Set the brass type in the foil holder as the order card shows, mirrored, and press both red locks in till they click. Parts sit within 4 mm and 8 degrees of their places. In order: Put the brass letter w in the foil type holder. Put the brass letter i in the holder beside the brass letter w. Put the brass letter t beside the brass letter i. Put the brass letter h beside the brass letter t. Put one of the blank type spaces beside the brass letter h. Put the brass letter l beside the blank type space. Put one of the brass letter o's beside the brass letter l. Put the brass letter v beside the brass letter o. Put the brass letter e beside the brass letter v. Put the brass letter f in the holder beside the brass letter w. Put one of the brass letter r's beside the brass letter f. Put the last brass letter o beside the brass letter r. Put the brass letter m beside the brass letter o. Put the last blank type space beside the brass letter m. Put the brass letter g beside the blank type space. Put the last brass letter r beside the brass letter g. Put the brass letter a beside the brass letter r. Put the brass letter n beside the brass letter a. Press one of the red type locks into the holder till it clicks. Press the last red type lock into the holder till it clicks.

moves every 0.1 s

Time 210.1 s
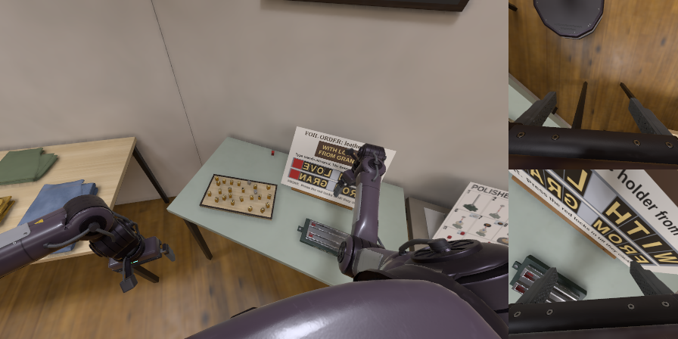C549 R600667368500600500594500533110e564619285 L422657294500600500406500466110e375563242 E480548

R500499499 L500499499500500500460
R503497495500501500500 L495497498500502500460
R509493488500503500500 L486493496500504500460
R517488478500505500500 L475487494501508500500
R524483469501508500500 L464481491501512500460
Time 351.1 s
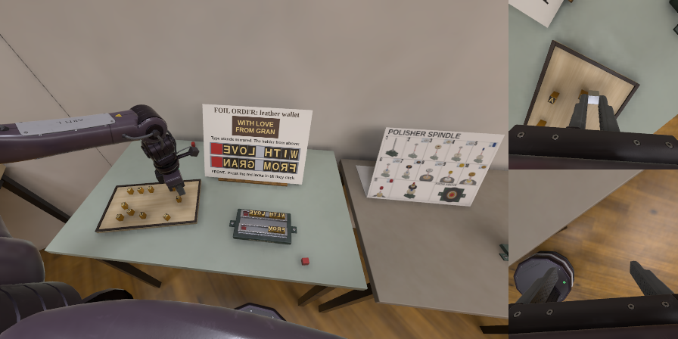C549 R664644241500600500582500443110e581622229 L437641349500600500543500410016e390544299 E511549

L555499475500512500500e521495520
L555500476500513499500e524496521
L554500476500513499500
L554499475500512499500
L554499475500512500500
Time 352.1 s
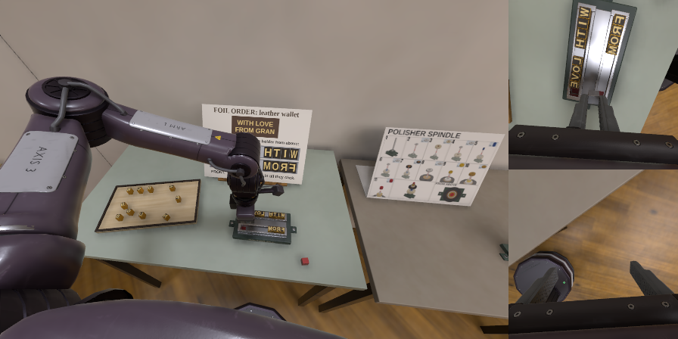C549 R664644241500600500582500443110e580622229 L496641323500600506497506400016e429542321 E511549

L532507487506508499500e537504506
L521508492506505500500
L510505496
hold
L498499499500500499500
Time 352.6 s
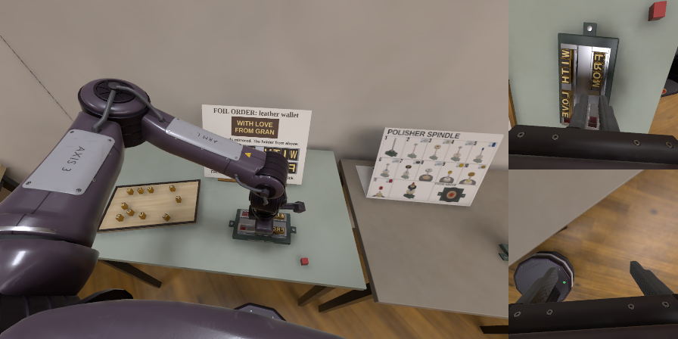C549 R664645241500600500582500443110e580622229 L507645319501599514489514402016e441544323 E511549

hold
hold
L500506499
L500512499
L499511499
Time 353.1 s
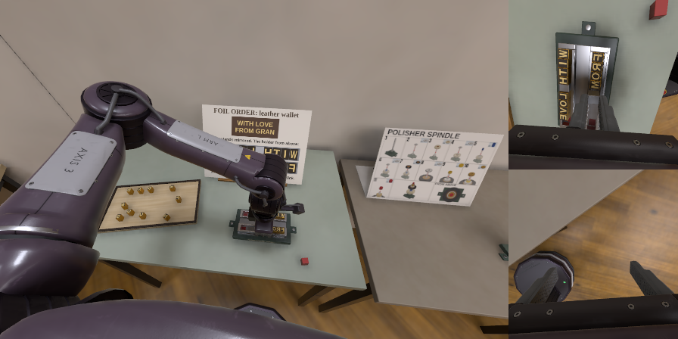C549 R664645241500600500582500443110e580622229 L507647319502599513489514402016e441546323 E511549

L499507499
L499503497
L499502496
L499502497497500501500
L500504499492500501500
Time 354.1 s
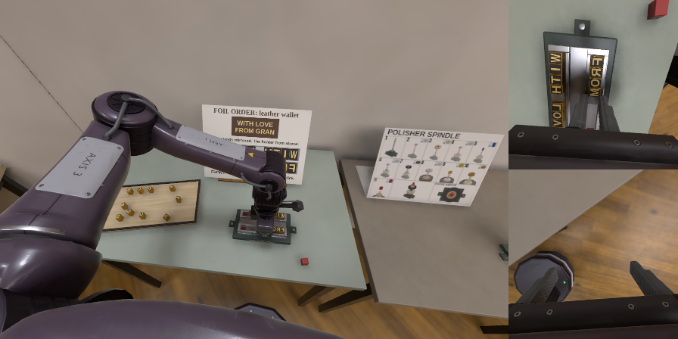C549 R664645241500600500582500443110e580622229 L508652319500600500489500401016e442549323 E511549

L499500499500500500510
L499500499500500500508
hold
hold
hold
hold
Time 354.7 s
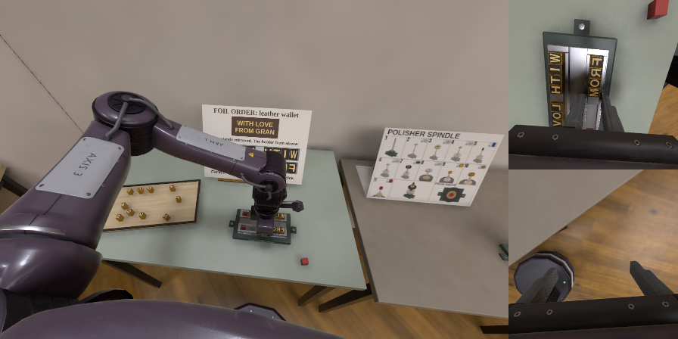C549 R664645241500600500582500443110e580622229 L508652319500600500489500401024e442550323 E511549

L499497500
L499488500
L497480500500499500500
L490481500500493500500
L480486502500486500500
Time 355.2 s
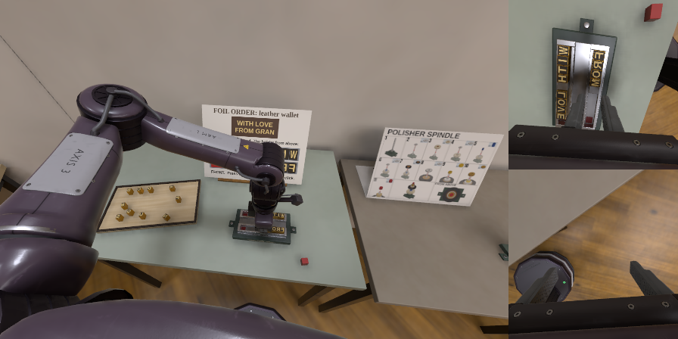C549 R664645241500600500582500443110e580622229 L505645319500600500496500400024e439546323 E511549

L466491504500476500500
L454495506500467500500
L445497507500461500500
L440499507500457500500e445500480
L439500508500455500500
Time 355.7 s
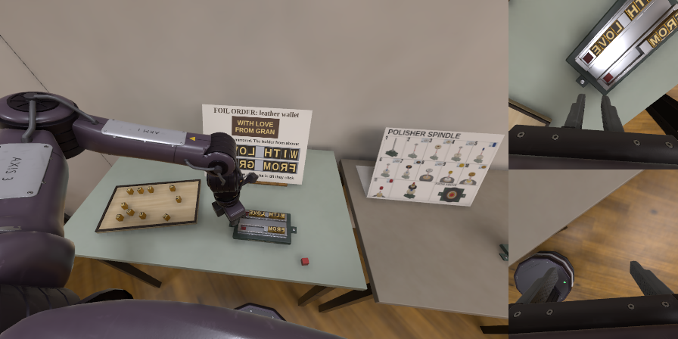C549 R664644241500600500582500443110e580621229 L478643324500600500561500421024e414546316 E511549

L440499508500455500500
L439499508500455501500
L439500508500456501500
L439500508500455500500
L439500508500455500500
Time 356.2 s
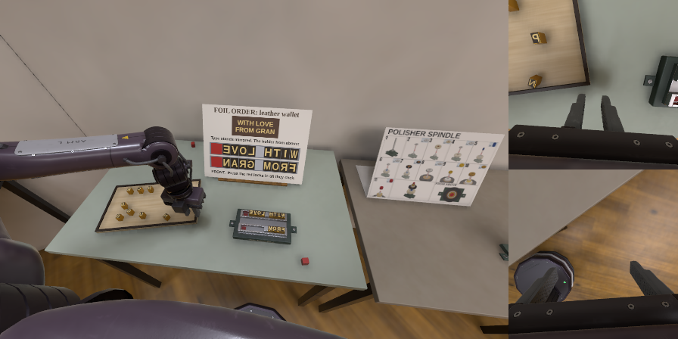C549 R664644241500600500582500443110e581621229 L445643329501600500600499496024e387549296 E511549

L439500508500456500500
L440500508500456501500
L440500508500455501500
L440499508500455500500
L439499508500455500500
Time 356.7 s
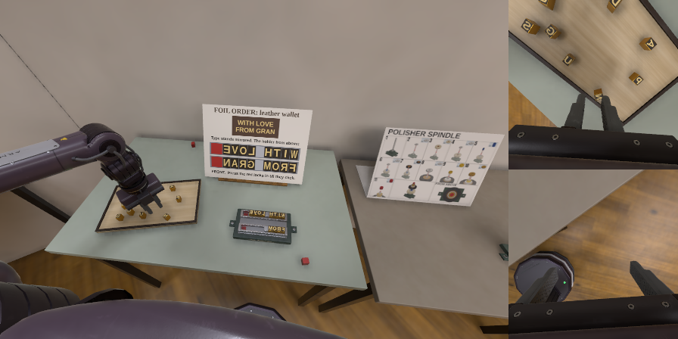C549 R664644241500600500582500443110e581622229 L412643334501600500568500573024e375551276 E511549

L440500507500456501500
L444503507500460501500
L451506506500464501500
L464510505500473501500
L476512504501482500500
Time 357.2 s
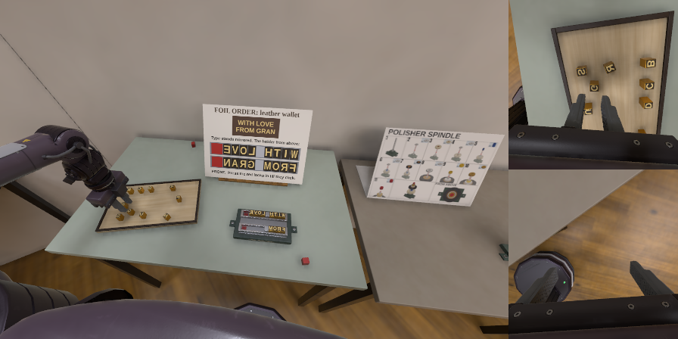C549 R664644241500600500582500443110e581621229 L386646338500600500509500600024e373552270 E511549

L488509501501491500500
hold
L500499498500500501500
hold
L501500499
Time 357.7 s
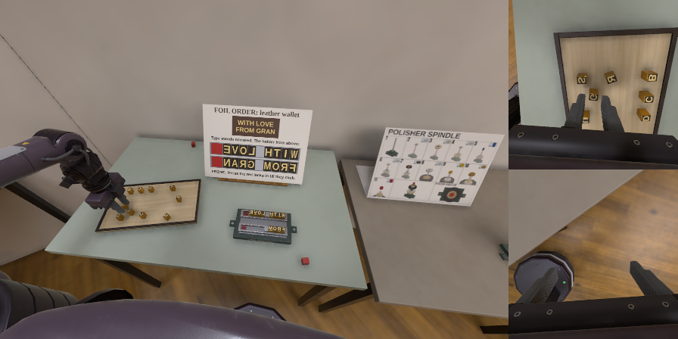C549 R664644241500600500582500443110e581622229 L384648338500600500503500600024e373553270 E511549

L502508500
L502516500500501500500
L501517499
L500514499
L500507499
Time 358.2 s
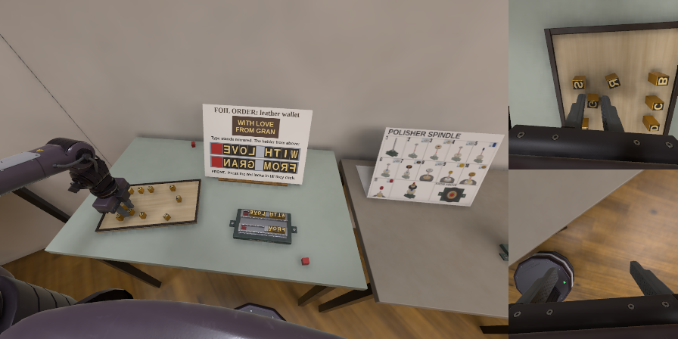C549 R664644241500600500582500443110e581621229 L385656338500600500504500600024e374553273 E511549

hold
hold
L500499499500500500476
hold
hold
hold
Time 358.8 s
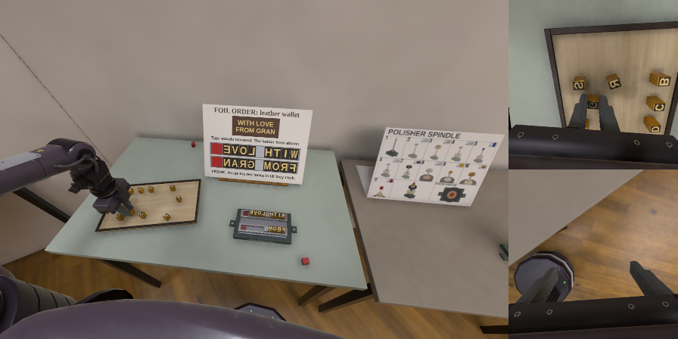C549 R664644241500600500582500443110e581622229 L385656338500600500504500600016e374553273 E511549

hold
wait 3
L500492499
L501485499
L501478499
L502474499
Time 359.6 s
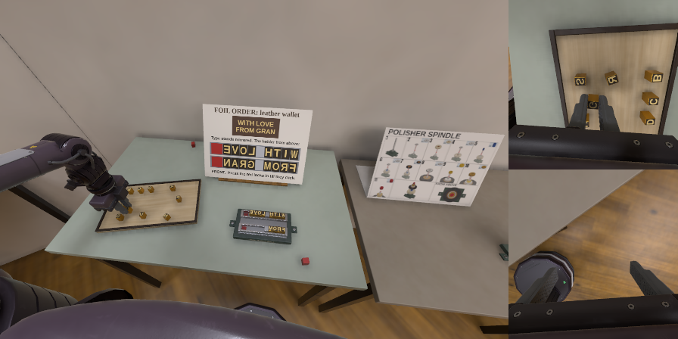C549 R664644241500600500582500443110e581621229 L385650338500600500504500600016e374553271 E511549

L509475497
L519480496
L531485495500501500500
L543490493
L552495491500501500500
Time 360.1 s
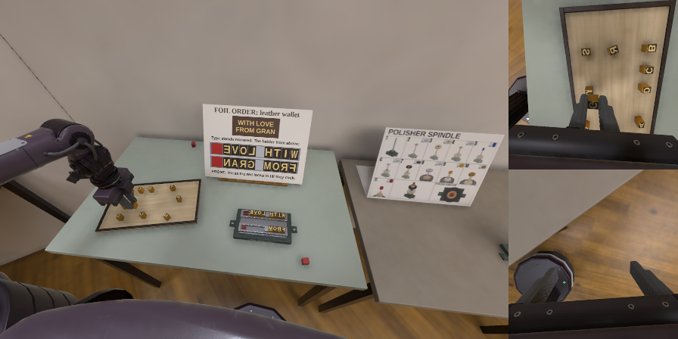C549 R664644241500600500582500443110e581622229 L398640336500600500505500600016e373552270 E511549

L556499489
L558499490500501499500
L558499490500501499500e511498528
L557500490500501500500e514497533
L558500490500501500500e519499537
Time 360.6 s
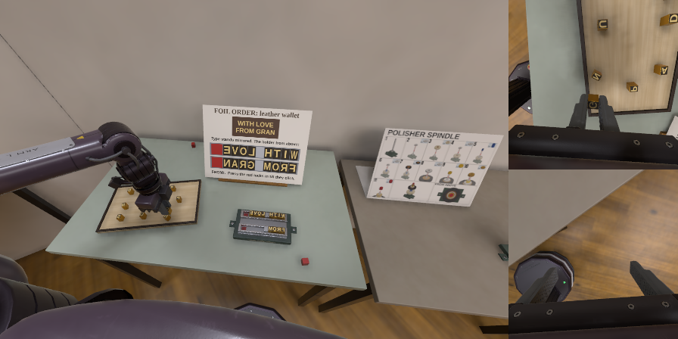C549 R664645241500600500582500443110e581622229 L430641331500600500507500600016e378552283 E511549

L558499490e523500538
Re502500500 L557499490500501499500e528496539
Re500500500 L557499490e535487541
L557499489500501499500e541484541
L557499489500502500500e548483540
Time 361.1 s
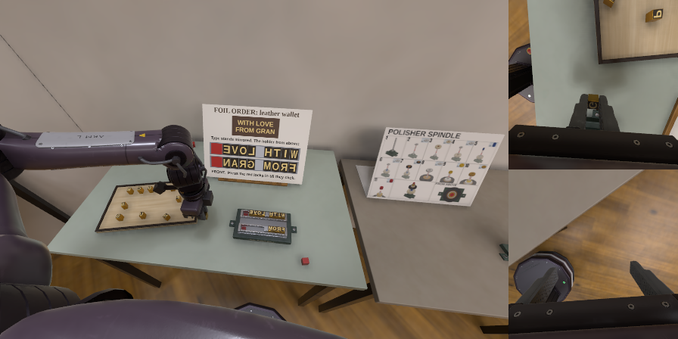C549 R664644241500600500582500443110e581621229 L461640326500600500508500600016e395547305 E511549

L557499490e552489536
L557499491502501499500e551498529
L557499491505501499500e553502525
L552501492506501499500e551504519
Re501501500 L546504493506501498500e547504514
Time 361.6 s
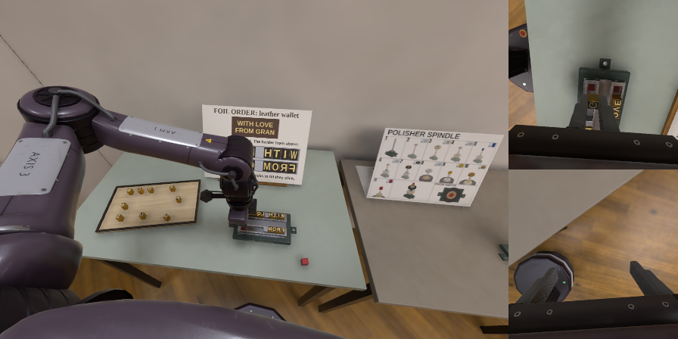C549 R664644241500600500582500443110e580622229 L493640321500600506511494599016e424545320 E511549

L534507495506500499500
L522507498506500499500
L509506498504501499500
hold
L499499499
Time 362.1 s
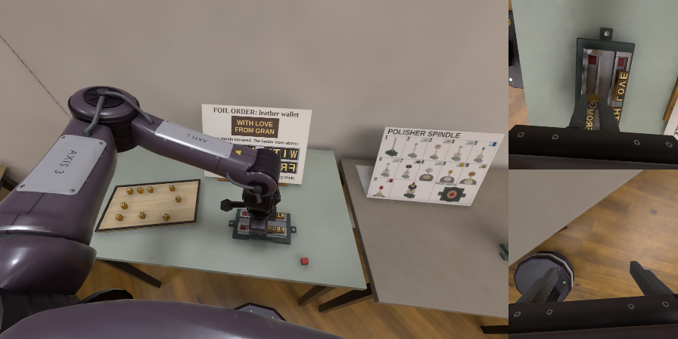C549 R664644241500600500582500443110e580622229 L503643319501599514512486598016e436547323 E511549

hold
L499501499
L499507499
L499512500500499500500
L500510500
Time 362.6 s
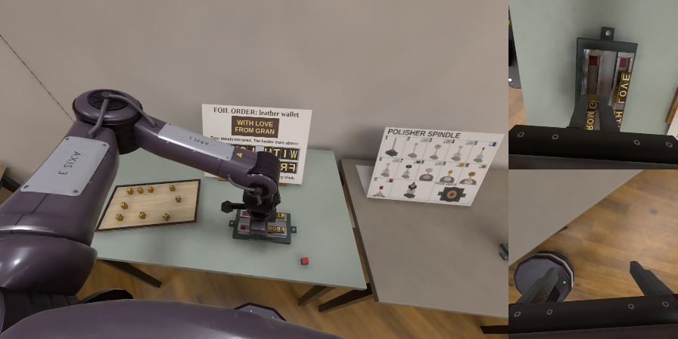C549 R664644241500600500582500443110e580622229 L504647320501599514511486598016e437549323 E511549

L499506499
L499503497
L499502496
L499502497496500500500
L500504499492500500500
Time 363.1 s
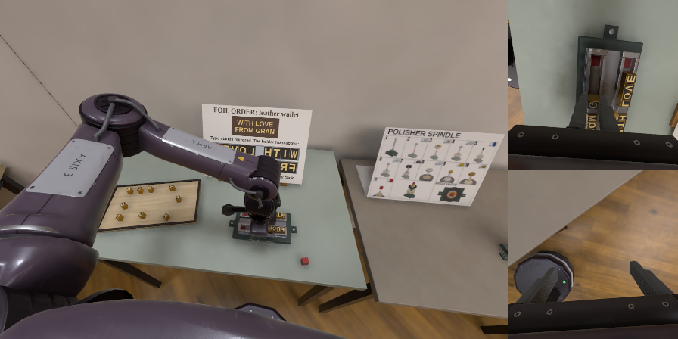C549 R664644241500600500582500443110e580622229 L504649319501599512511488599016e437550323 E511549

L500506500491500501500
L501505500492500501500
L501502500495500500500
hold
hold
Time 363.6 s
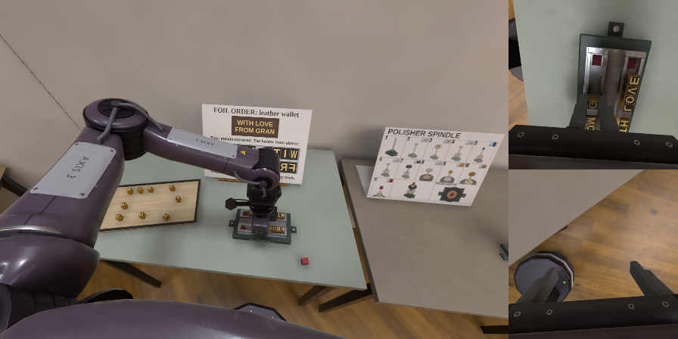C549 R664644241500600500582500443110e580622229 L505651319500600500511500599016e437552323 E511549

hold
L499500499500500500510
L499500499500500500508
hold
hold
hold
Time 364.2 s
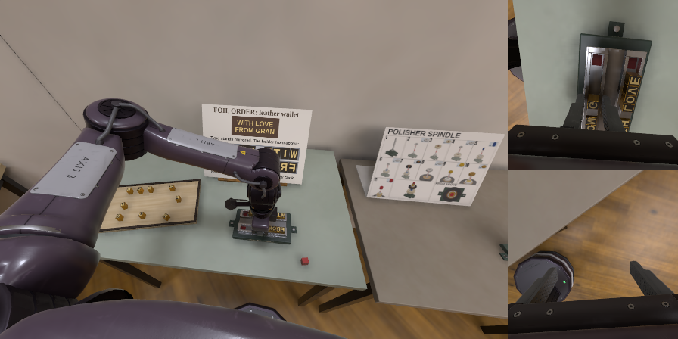C549 R664644241500600500582500443110e580622229 L505651319500600500511500599024e437552323 E511549

hold
L499493500
L499483500
L494480500500503500500
L485485502500508500500
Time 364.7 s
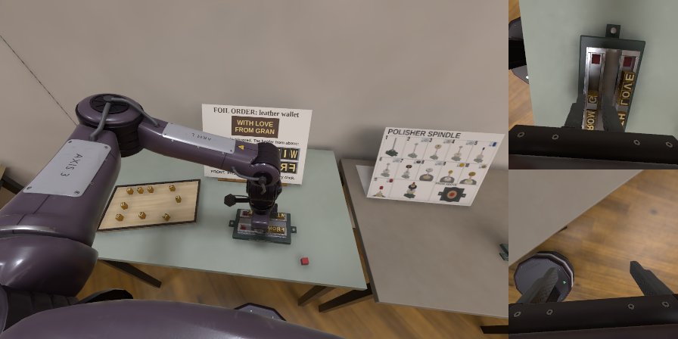C549 R664644241500600500582500443110e580622229 L504646320500600500513500599024e435550323 E511549

L472490504500516500500e478487495
Re501499500 L458493508500523500500e465486492
L448496509500529500500e456488487
L441498511500534500500
L438500510500537500500
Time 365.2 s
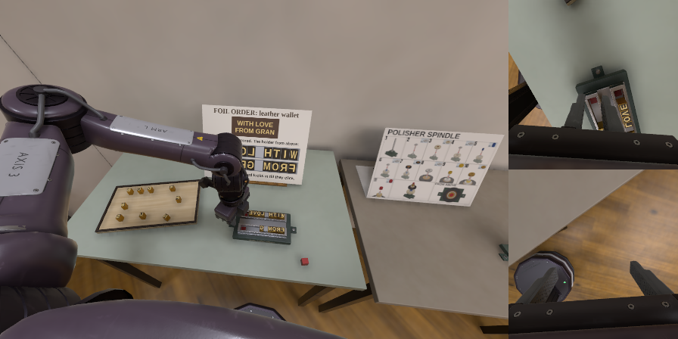C549 R664645241500600500582500443110e580622229 L481643324500600500556500583024e414543316 E511549

L437499511500537500500
L437500512500537500500
L438500511500538501500e461497467
L438500511500538501500e464503465
L438499511500538500500e467510463
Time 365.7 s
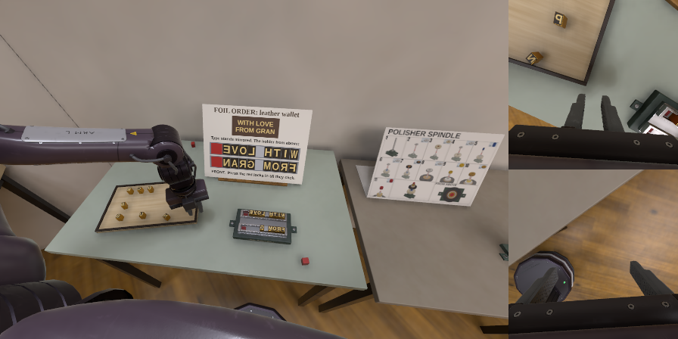C549 R664644241500600500582500443110e581621229 L447642331500600500596500526024e389542298 E511549

L437500511500537500500
L437500511500537500500
L438499512501538501500
L438499511501538501500
L438499512500538501500
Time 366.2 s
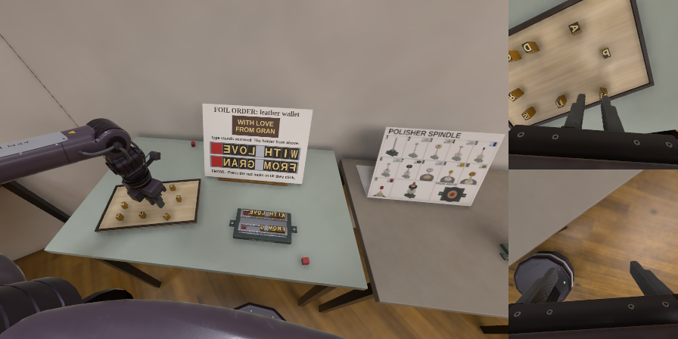C549 R664644241500600500582500443110e581621229 L413642338500600500590500457024e377548279 E511549

L438500511500537501500
L441501511500536500500
L446504510500533500500
L457508508500527501500
L469512505500519501500
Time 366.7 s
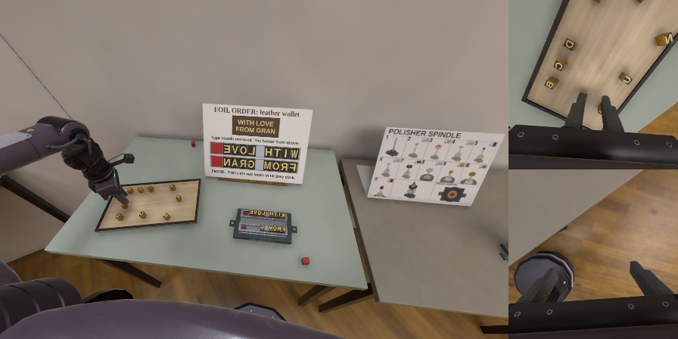C549 R664643241500600500582500443110e582621229 L383644344500600500548499412024e375549276 E511549

L482511503501512501500
L493505501
hold
L501498499500500500500
L501499499
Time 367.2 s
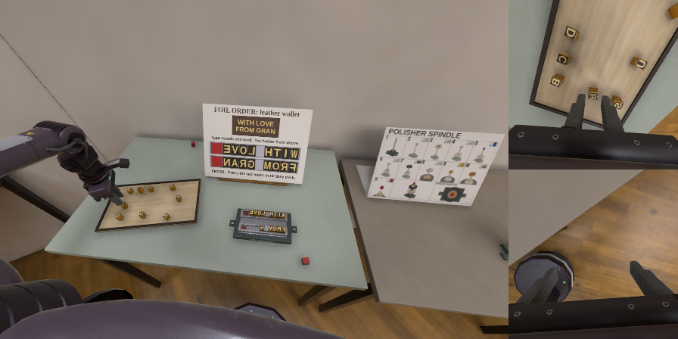C549 R664644241500600500582500443110e581621229 L378647345500600500539500408024e376550277 E511549

hold
hold
hold
L501499499
L502499499
hold
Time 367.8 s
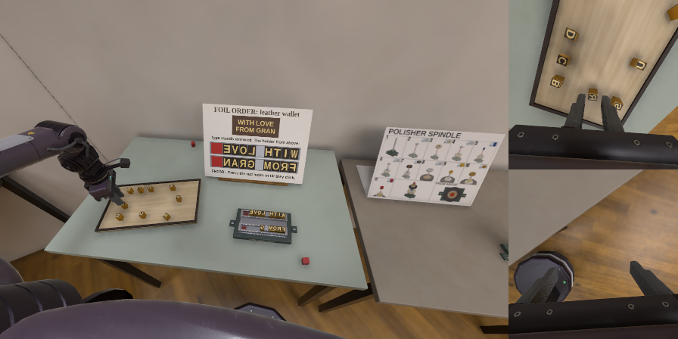C549 R664644241500600500582500443110e581621229 L378648346500600500539500408024e376550277 E511549

hold
hold
L499508498
L498516498
L499517499
L500514499
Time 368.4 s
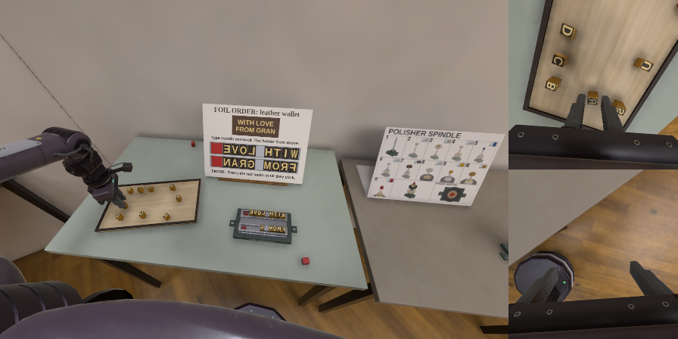C549 R664644241500600500582500443110e581621229 L378653346500600500538500408024e377550279 E511549

Re500499500 L500508499e501505503
hold
hold
L501498499500500500476
hold
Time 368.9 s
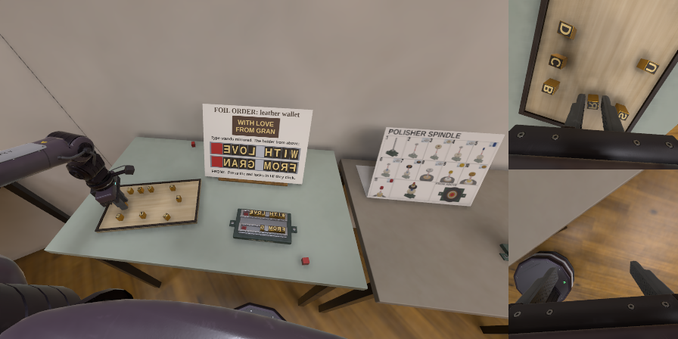C549 R664644241500600500582500443110e581621229 L378655345500600500539500408024e377552280 E511549

hold
hold
hold
hold
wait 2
L500493499
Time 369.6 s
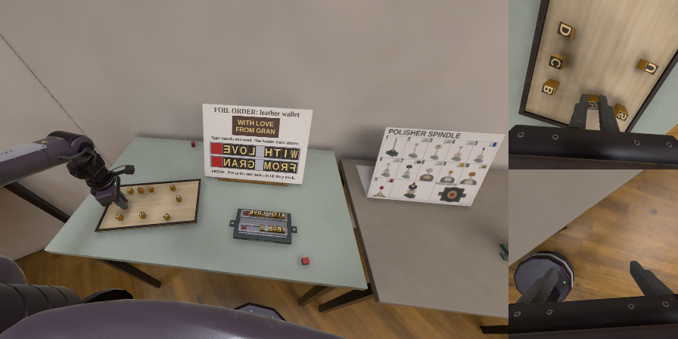C549 R664644241500600500582500443110e581621229 L378655345500600500539500408016e377552280 E511549

L501485499
L501477499
L502474499500499500500
L509476497500494500500
L519480495500488500500
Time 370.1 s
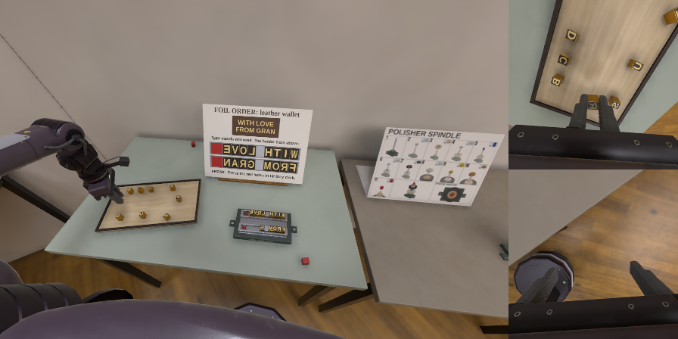C549 R664644241500600500582500443110e581621229 L380645345500600500542500409016e375551276 E511549

L533485492500481500500
L544490490500474500500
L553494488500468500500
L558498487500464500500
L560500487500463500500
